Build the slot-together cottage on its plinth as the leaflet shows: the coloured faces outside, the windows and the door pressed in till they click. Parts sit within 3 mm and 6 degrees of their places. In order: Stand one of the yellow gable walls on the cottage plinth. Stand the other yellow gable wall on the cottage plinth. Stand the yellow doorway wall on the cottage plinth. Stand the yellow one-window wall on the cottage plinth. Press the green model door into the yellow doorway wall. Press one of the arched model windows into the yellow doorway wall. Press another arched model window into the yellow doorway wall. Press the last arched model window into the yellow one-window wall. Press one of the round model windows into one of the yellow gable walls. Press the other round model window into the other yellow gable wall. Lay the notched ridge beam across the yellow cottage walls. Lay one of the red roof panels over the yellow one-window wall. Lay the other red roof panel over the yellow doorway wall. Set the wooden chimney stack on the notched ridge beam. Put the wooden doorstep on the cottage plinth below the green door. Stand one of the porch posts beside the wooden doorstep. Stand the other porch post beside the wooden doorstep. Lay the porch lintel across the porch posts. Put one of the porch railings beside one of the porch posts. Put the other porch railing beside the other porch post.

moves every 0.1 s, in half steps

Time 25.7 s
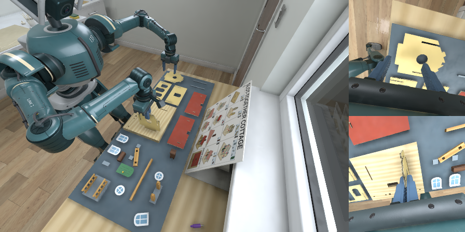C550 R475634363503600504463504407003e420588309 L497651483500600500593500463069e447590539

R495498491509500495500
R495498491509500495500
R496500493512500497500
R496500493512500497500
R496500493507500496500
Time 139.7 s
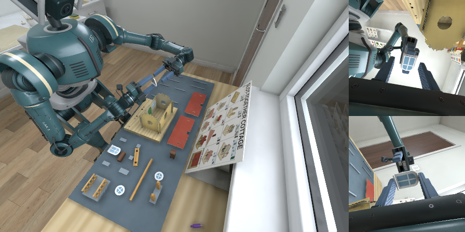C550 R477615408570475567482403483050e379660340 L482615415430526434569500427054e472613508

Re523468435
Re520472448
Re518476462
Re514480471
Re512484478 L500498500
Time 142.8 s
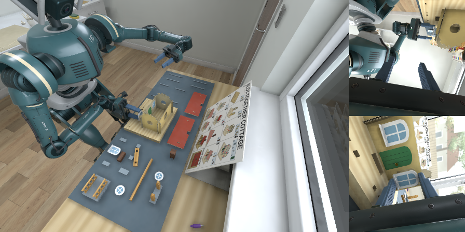C550 R463646378593500463500400499050e369660338 L482610439430526434569500427054e463607524

R509500495501498504500
R519498493502498506500
R520498490
R515500494
R509500495
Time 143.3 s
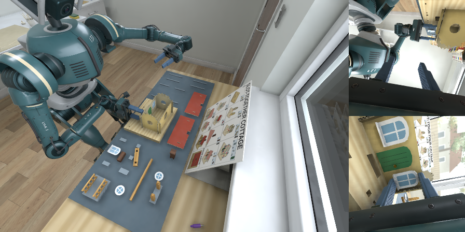C550 R466645376593503464502400499050e371660337 L482610439430526434569500427054e463607524

R508500498
R506500498
R506500498
R506500498
R506500498
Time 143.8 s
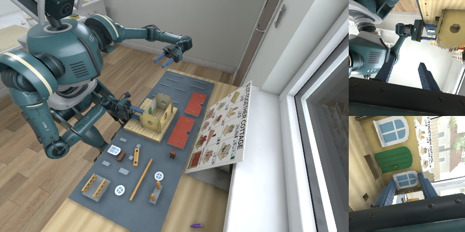C550 R468645376593503464502400499050e372660337 L482610439430526434569500427054e463607524

hold
hold
hold
R502502499501500502514
R502502499501500502506
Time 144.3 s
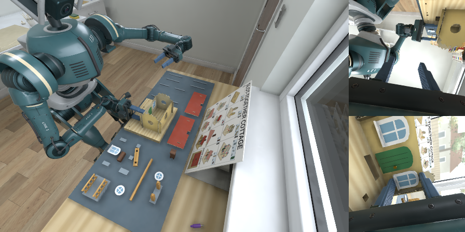C550 R468645376593503464503400499054e372660337 L481610439430526434569500427054e463607524

R502500499500500500500
hold
R494500502
R485500504
R479496508
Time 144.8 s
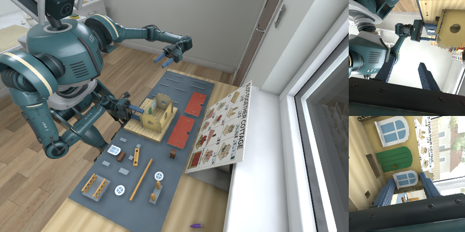C550 R466645376593503464503400499056e371660337 L482610439430526434569500427054e463607524

R483486507
R493476504e506500500
R500466500e515500502
R506466498e518500503
R512474497
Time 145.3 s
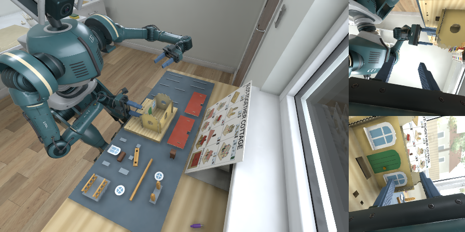C550 R465639377593503464503400499056e372660338 L482610439430526434569500427054e463607524

R513486494
R511494495
R507498496
R508500498
R506502498
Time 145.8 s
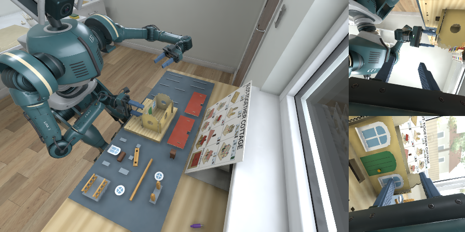C550 R468637376593503464503400499056e374660338 L482610439430526434569500427054e463607524

R508502498
hold
hold
R502500499
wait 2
R494500502
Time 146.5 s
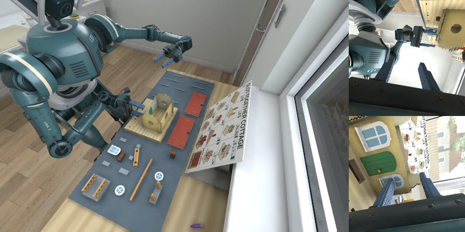C550 R469637375593503464503400499056e375660338 L482610439430526434569500427054e463607524

R485500504
R477500509
R474500512
R476500511
R479500508
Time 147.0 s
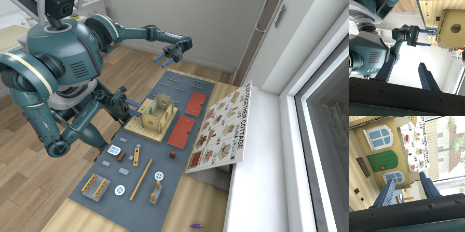C550 R463637378593503464503400499056e371661339 L482610439430526434569500427054e463607524

R488500503
hold
R500500500
Re507498496
hold
hold
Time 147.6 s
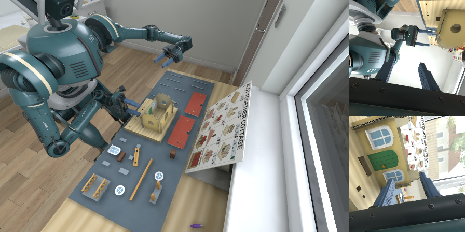C550 R462637378593503464503400499056e371661339 L482610439430526434569500427054e463607524

hold
Re512496490
Re520492484
hold
hold
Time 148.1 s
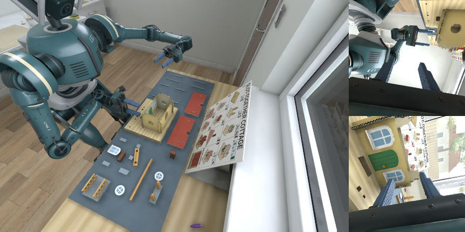C550 R462637378593503464503400499056e374660337 L482610439430526434569500427054e463607524

hold
B500500498
B500500489
B500500474
B500500459
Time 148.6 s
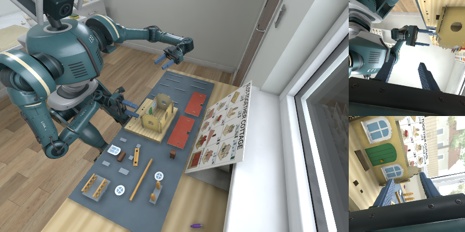C550 R460637374591503460503400498056e371660337 L482610434427526437565500424054e467607521

B500500446
B500500436
B500500429
B500500426
B500500426
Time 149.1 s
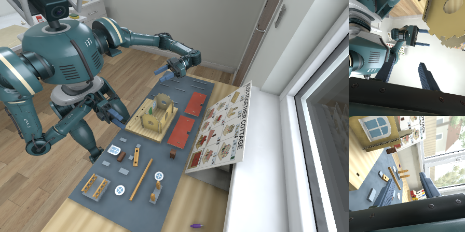C550 R445637355579503439502400498056e351660340 L482610408414526457544500410054e487607497

B500500430
B500500438
B500500449
B500500462
B500500477
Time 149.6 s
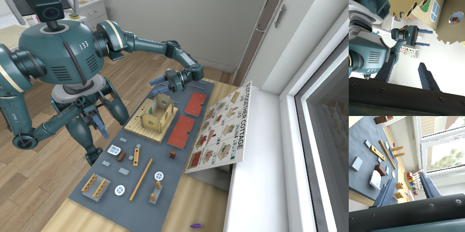C550 R431637343566503425502400497056e334660347 L477610389407526474527500404054e500607472

hold
hold
hold
hold
hold
R501492487500502500500
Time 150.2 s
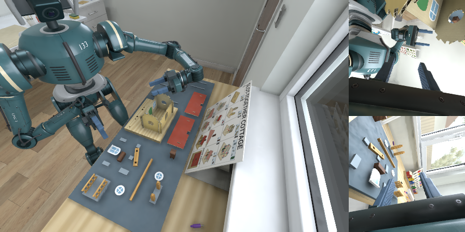C550 R430637343565503424502400497056e333660348 L477610387407526475526500403054e500607470

R502482472500506500500
R505468451500510500500
R507454431500514500500
R508442412500518500500e541486467
R509436400500522500500e549480459
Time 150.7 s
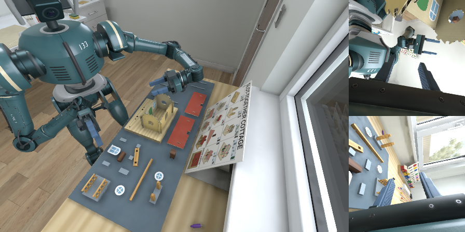C550 R432626325555503417502400497056e339658344 L477610387407526475526500403054e500607470

R509432393500522500500e552478458
R509430395500522500500e555474459
R509432395500522500500e555470459
R508432398500522500500e553464462
R506438407500520500500e548466465
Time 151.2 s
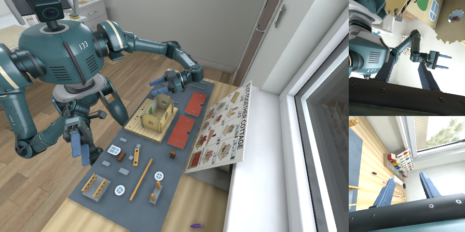C550 R434608298538503407501400497056e353651333 L477610387407526475526500403054e500607470

R506448421500518500500e541466469
R504464443500512500500
R502476464500508500500
R501488481
hold
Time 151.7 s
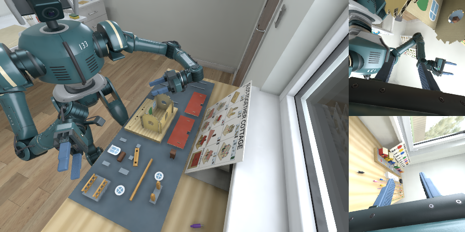C550 R435601286530503405501400497056e360645328 L477610387407526475526500403054e500607470

hold
hold
L500500494507500502500
L497500484518498505500
L496502472532496511500
L493502460544496514500
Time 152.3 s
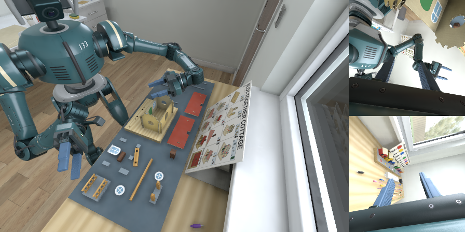C550 R435601286530503405501400497056e360645328 L476610384406525477527513405054e501607466

L491504448557494517500
R500500500 L487504441568494518500
L481504441573494516500
L477502440575496514500e504486428
L473504441574496512500
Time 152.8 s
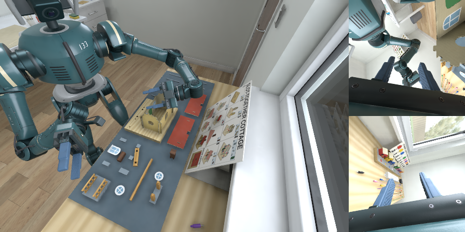C550 R435601286530503405501400497056e360645328 L472611368403522488525573436054e503607448

L471506442575494508500
L466510445576496503500
L464514448577496501500
L460524449576496497500
L460536453575494493500e484482432
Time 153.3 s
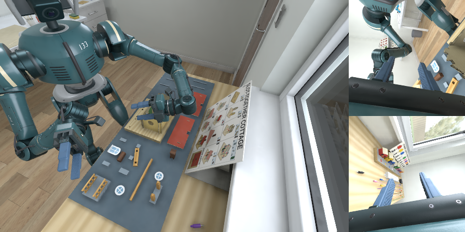C550 R435601286530503405501400497056e360645328 L462616354403525501525597498054e500604429

L458548456574494489500e479488433
L461558457573494485500e469506434
L459566460574492481500
L458570462572490477500
L459570466569490474500
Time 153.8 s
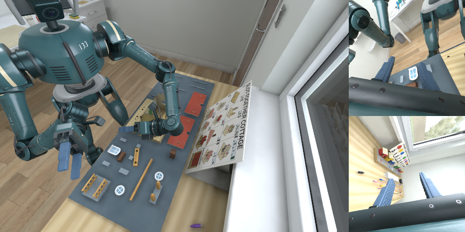C550 R435601286530503405501400497056e360645328 L452630344407534513536576555054e492604411

L461570467569488472500
L464566469566486469500
L466562470563484465500
L472552475555486466500
L477542479546486470500
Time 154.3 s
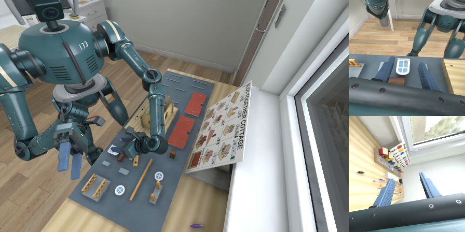C550 R435601286530503405501400497056e360645328 L443648336417549528540516590054e478605394

L483530486531490479500
L490520493519494486500
L489514497508496491500
L488510501503498497500e502496501
L491506505
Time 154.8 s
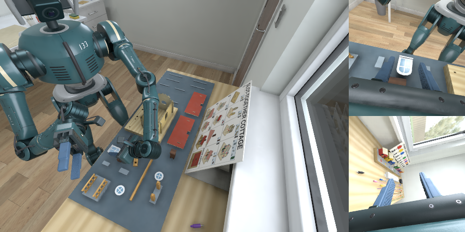C550 R435601286530503405501400497056e360645328 L439652335421552531537500593054e472605389

hold
L500500500
hold
L498502501
L487508504
L474514510499500498500
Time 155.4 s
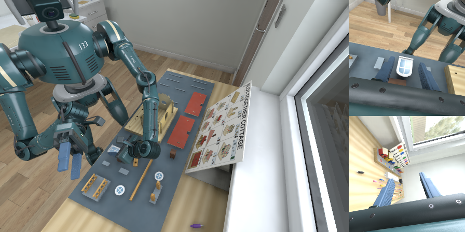C550 R435601286530503405501400497056e360645328 L438653335421552531537500593054e473605390

L464520512
L464520512
L474516510
L487508506
L494504502
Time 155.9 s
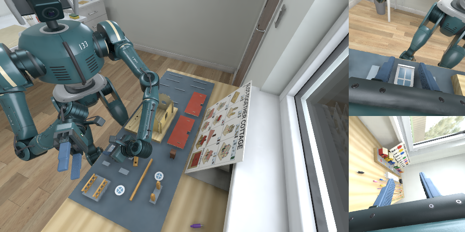C550 R435601286530503405501400497056e360645328 L431657338421553531537500593054e475607393

hold
L500500500
L500500500502500499479
hold
L500500500
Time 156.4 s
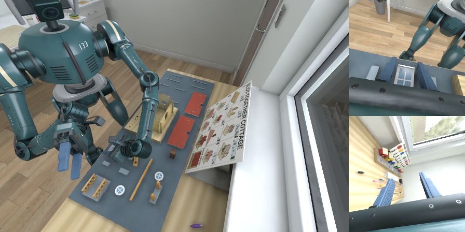C550 R435601286530503405501400497056e360645328 L430657338421553531537499593041e475607392

hold
hold
hold
L500500500500500500494
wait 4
L500494500
L500488500
L500480500
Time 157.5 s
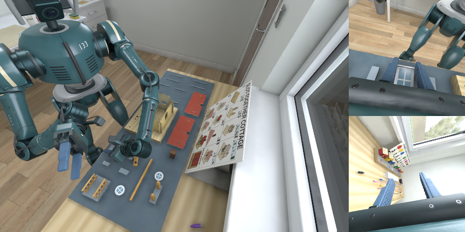C550 R435601286530503405501400497056e360645328 L430657338421553531537499593038e475607393

L500474500
L500470500
L500472500e509480502
L500478500
L502484499
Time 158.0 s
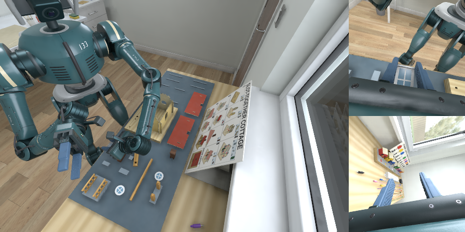C550 R435601286530503405501400497056e360645328 L430649338421553531537499593038e478603393

hold
hold
hold
L507498502492506502500
L516494504482512503500
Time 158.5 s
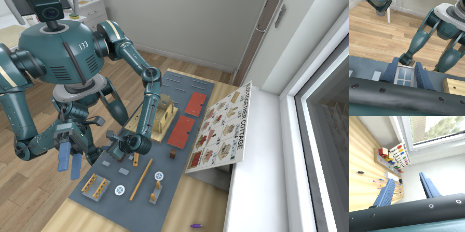C550 R435601286530503405501400497056e360645327 L431648338422553532538501592038e478602393

L531488506472518504500
L542482509460526507500
L555478511448534509500
L563474515443540510500
L568470518440544509500e531478529
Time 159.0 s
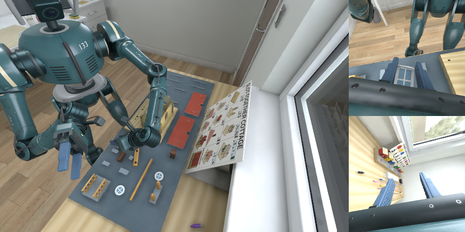C550 R435601286530503405501400497056e360645328 L443643340425560529558538572038e484599399

L568470518440548509500e527476530
L568468520440548509500e528480532
L567468522442550508500e526484532
L567466524442552508500e524484533
L565464525444554508500e521482531
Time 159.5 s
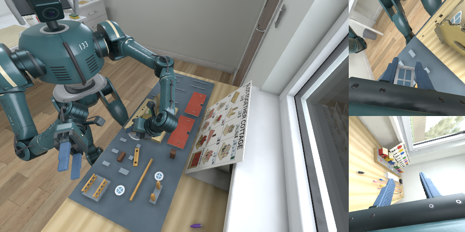C550 R435601286530503405501400497056e360645328 L459636345432569525573566519038e491594407

L564464527446556507500e520482532
L565464529448556509500e518484532
L565466531448556509500e518482528
L565470531448558509500e516484533
L562480534450560506500e517480530
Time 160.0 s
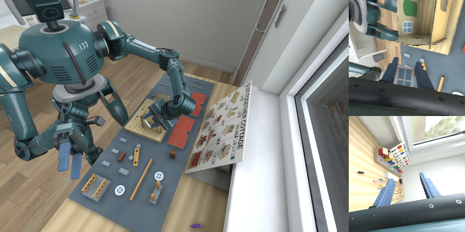C550 R435601286530503405501400497056e360645327 L478626354439576522557561445038e497590415

L561492537452560506500e518482532
Re500500500 L559510539452562508500e516484535
L559524539454562507500e515496537
L557540538456560506500e512514534
L550556538459560508500e511528530
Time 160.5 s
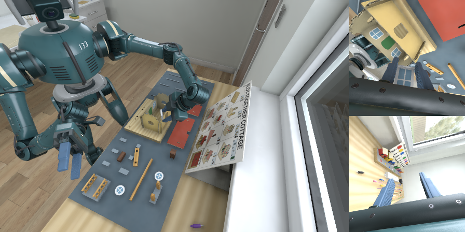C550 R435601286530503405501400497056e360645328 L494630364446582520511530405038e501588424

L546572537462556507500e509532531
L542580536466552506500e506534529
L532578530472544504500e503534526
L522570525478534502500e504528520
L513550517486522502500
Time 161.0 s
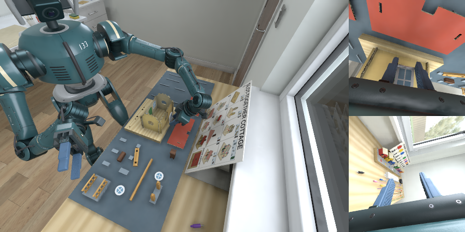C550 R435601286530503405501400497056e360645327 L503649372450584519469503405038e502597431

L505530511492514500500
L496514507496506501500
L487504506
hold
L494500502
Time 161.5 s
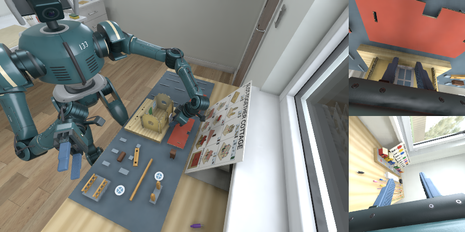C550 R435601286530503405501400497056e360645327 L502653374450585519463499407038e503599433

hold
L500500500
L498498501
L490498503499500498500
L483496505
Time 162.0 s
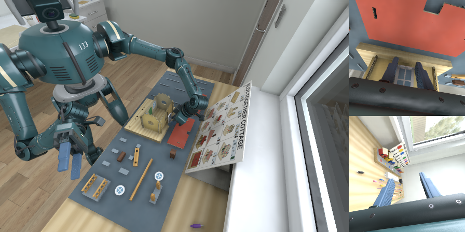C550 R435601286530503405501400497056e360645327 L501653375451585519463499407038e503599434

L481496506
L485498504
L488500503
L492500502
L494500502
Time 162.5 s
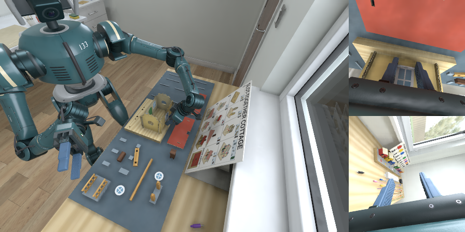C550 R435601286530503405501400497056e360645327 L498652376451585518463499407038e503599437

L496500501
L497500503
L497500503
hold
hold
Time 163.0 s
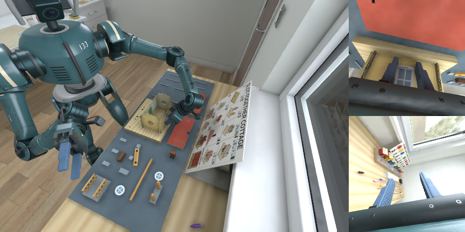C550 R435601286530503405501400497056e360645327 L497652376451585518463499407038e503599438

L500500500500500500514
L500500500500500500506
hold
hold
R500502500
R504510501506498505500
